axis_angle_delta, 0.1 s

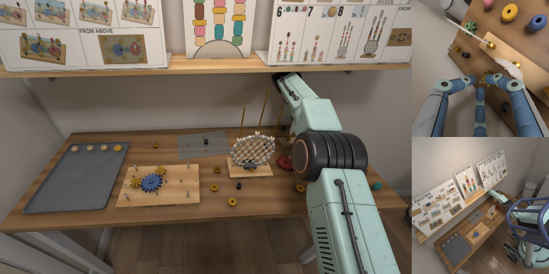R 690 -241 53, 6 -58 -81, -7 81 -58, 21, tips 0 -18 146, 16 9 147, -16 9 146. Base. Head -3 42. Camera 105 206 518, 74 -4 -67, -5 -100 0

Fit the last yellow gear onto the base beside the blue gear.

position: -0.2 0.0 -0.7; rotation: 1.00 -0.05 0.00 1.0; gripper: 2.1; thumb: 0.0 0.0 0.0; index: 0.0 0.0 0.0; middle: 0.0 0.0 0.0
base: 0.0 0.0 0.0
